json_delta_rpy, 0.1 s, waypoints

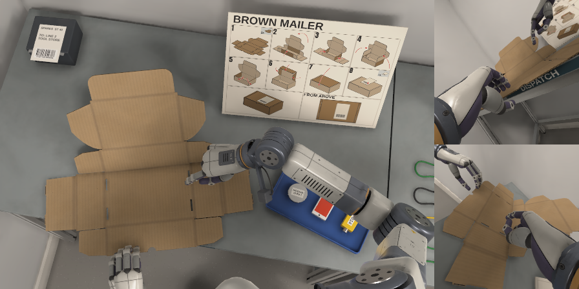R 447 -70 82, 4 16 -99, 29 94 16, 0, tips 32 78 94, 29 110 121, 5 40 64, -10 38 59, -22 37 55. L 325 170 10, 76 -13 -64, -63 10 -77, 32, tips 15 -23 125, 21 -70 125, 4 -70 125, -12 -70 122, -28 -73 109. Camera 129 4 1245, 32 -9 -94, -29 -96 -1

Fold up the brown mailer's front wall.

{"right": {"position": {"x": 16.8, "y": 32.0, "z": -80.1}, "rotation": {"roll": -3.2, "pitch": 0.6, "yaw": 5.3}, "thumb": {"thumb_x": 0.7, "thumb_y": 0.4, "thumb_z": -0.4}, "index": {"index_x": 0.0, "index_y": -0.1, "index_z": 0.0}, "middle": {"middle_x": -0.2, "middle_y": -0.1, "middle_z": 0.9}, "ring": {"ring_x": 0.0, "ring_y": 0.0, "ring_z": -0.1}, "little": {"little_x": 0.2, "little_y": -0.9, "little_z": -0.1}}, "left": {"position": {"x": 0.3, "y": 0.3, "z": 0.2}, "rotation": {"roll": 0.1, "pitch": -0.1, "yaw": -0.1}, "thumb": {"thumb_x": -0.1, "thumb_y": 0.3, "thumb_z": -0.3}, "index": {"index_x": 0.0, "index_y": -0.1, "index_z": 0.0}, "middle": {"middle_x": 0.0, "middle_y": -0.3, "middle_z": -0.3}, "ring": {"ring_x": -0.1, "ring_y": -0.2, "ring_z": -0.3}, "little": {"little_x": 0.2, "little_y": 0.1, "little_z": 0.2}}}
